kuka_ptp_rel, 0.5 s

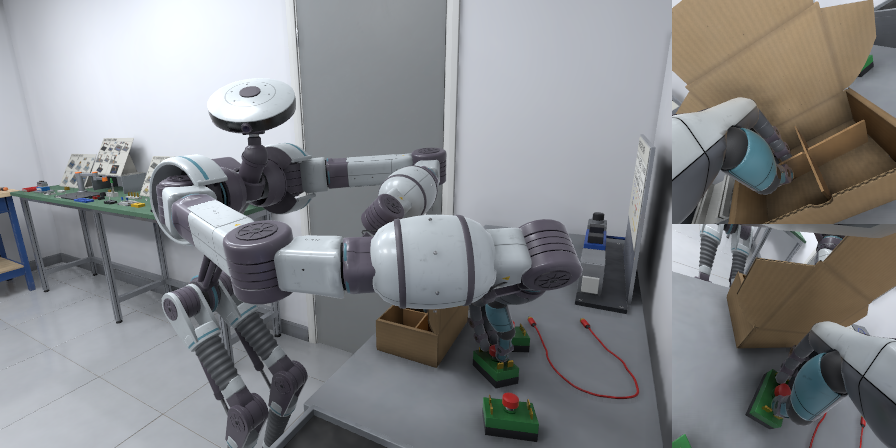R joints 116 26 -82 54 120 -98 -109, 852 -127 963, 9 10 -99, -74 67 0, 19, tips 21 37 153, 30 77 155, 6 76 155. L joints 124 34 -99 123 43 -82 99, 689 -12 952, 13 -6 -99, -99 -6 -13, 0, tips 20 -46 153, 29 -66 155, 6 -67 155. Torso joints 397. Base. Camera 997 -856 1403, -54 80 -26, 83 55 -5

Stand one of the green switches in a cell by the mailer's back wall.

R: PTP_REL {A1 -0.01, A2 -0.04, A3 0.00, A4 -0.09, A5 0.00, A6 -0.02, A7 -0.04}
R: GRIP(1.3)
R: SET_thumb({thumb_x 1.1, thumb_y 5.9, thumb_z -1.8})
R: SET_index({index_x 0.1, index_y -5.9, index_z -0.9})
R: SET_middle({middle_x 0.0, middle_y -4.4, middle_z -0.7})
L: PTP_REL {A1 -0.01, A2 -0.03, A3 0.01, A4 -0.11, A5 0.02, A6 0.05, A7 -0.06}
L: GRIP(12.9)
L: SET_thumb({thumb_x 0.3, thumb_y 8.4, thumb_z 0.3})
L: SET_index({index_x 0.9, index_y -10.8, index_z 0.3})
L: SET_middle({middle_x -0.1, middle_y -8.6, middle_z 0.2})
